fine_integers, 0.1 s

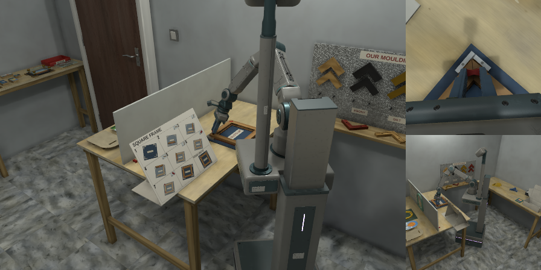R 514 300 50, -4 40 -92, 99 10 0, 21. Base. Camera -1151 389 972, 87 -1 -50, -4 -100 -4
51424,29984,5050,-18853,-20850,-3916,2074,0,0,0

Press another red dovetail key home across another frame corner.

51372,30027,5013,-18863,-20881,-3929,0,5,0,1
